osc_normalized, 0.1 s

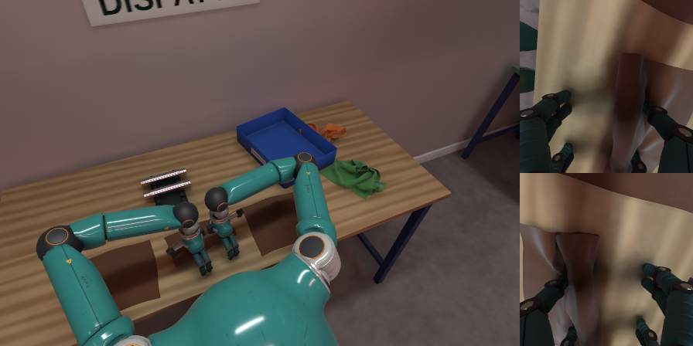R 374 -108 19, -1 0 -100, -100 -9 1, 100, tips 0 -60 146, 12 58 147, -12 58 146. L 369 -7 21, -1 0 -100, 100 9 -1, 100, tips 0 60 146, 12 -57 147, -12 -58 147. Base. Camera -181 104 977, 58 -37 -72, -53 -85 1

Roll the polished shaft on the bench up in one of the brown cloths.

[-0.006, -0.001, 0.000, 0.000, 0.000, 0.000, -0.58, 0.000, 0.000, 0.000, 0.000, 0.000, 0.000, 0.000, 0.000, 0.000, -0.006, 0.000, -0.002, 0.000, 0.000, 0.000, -0.59, 0.000, 0.000, 0.000, 0.000, 0.000, 0.000, 0.000, 0.000, 0.000, 0.000, 0.000, 0.000]
